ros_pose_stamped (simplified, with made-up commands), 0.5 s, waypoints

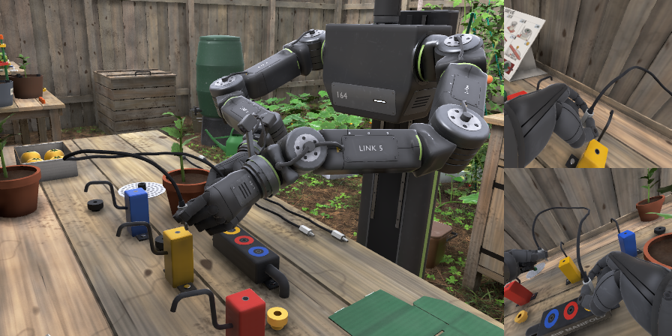R 634 96 93, 49 73 -48, 79 -60 -10, 2, tips 15 29 90, 15 49 91, 5 38 52, -8 36 47, -18 35 43. L 780 166 130, 53 -68 -51, -80 -60 -3, 3, tips 15 -29 90, 15 -49 91, 5 -38 52, -9 -37 46, -19 -36 43. Base. Camera 1083 667 391, -63 -71 -31, -75 66 2
right_pose: {position: {x: 0.6338, y: 0.0958, z: 0.0933}, orientation: {x: -0.781, y: -0.359, z: -0.436, w: 0.267}}
right_gripper: {position: 0.0016}
right_thumb: {thumb_x: 0.0154, thumb_y: 0.0291, thumb_z: 0.0899}
right_index: {index_x: 0.0155, index_y: 0.0488, index_z: 0.0914}
right_middle: {middle_x: 0.0052, middle_y: 0.0378, middle_z: 0.0524}
right_ring: {ring_x: -0.0082, ring_y: 0.0360, ring_z: 0.0466}
right_little: {little_x: -0.0183, little_y: 0.0350, little_z: 0.0425}
left_pose: {position: {x: 0.7803, y: 0.1657, z: 0.1303}, orientation: {x: 0.775, y: -0.395, z: 0.447, w: 0.208}}
left_gripper: {position: 0.0026}
left_thumb: {thumb_x: 0.0147, thumb_y: -0.0288, thumb_z: 0.0905}
left_index: {index_x: 0.0152, index_y: -0.0494, index_z: 0.0911}
left_middle: {middle_x: 0.0053, middle_y: -0.0385, middle_z: 0.0523}
left_ring: {ring_x: -0.0085, ring_y: -0.0366, ring_z: 0.0463}
left_little: {little_x: -0.0188, little_y: -0.0357, little_z: 0.0428}
base: {forward: 0.0000, left: 0.0000, turn_left: 0.000}

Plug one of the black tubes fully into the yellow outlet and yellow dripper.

right_pose: {position: {x: 0.6402, y: 0.0945, z: 0.0846}, orientation: {x: -0.781, y: -0.360, z: -0.438, w: 0.262}}
right_gripper: {position: 0.0000}
right_thumb: {thumb_x: 0.0143, thumb_y: 0.0370, thumb_z: 0.0860}
right_index: {index_x: 0.0173, index_y: 0.0388, index_z: 0.0853}
right_middle: {middle_x: 0.0052, middle_y: 0.0370, middle_z: 0.0529}
right_ring: {ring_x: -0.0092, ring_y: 0.0370, ring_z: 0.0456}
right_little: {little_x: -0.0180, little_y: 0.0344, little_z: 0.0430}
left_pose: {position: {x: 0.7805, y: 0.1638, z: 0.1281}, orientation: {x: 0.770, y: -0.391, z: 0.457, w: 0.215}}
left_gripper: {position: 0.0000}
left_thumb: {thumb_x: 0.0156, thumb_y: -0.0376, thumb_z: 0.0866}
left_index: {index_x: 0.0169, index_y: -0.0404, index_z: 0.0860}
left_ring: {ring_x: -0.0086, ring_y: -0.0367, ring_z: 0.0461}
left_little: {little_x: -0.0185, little_y: -0.0356, little_z: 0.0430}
base: {forward: -0.0001, left: 0.0000, turn_left: 0.000}
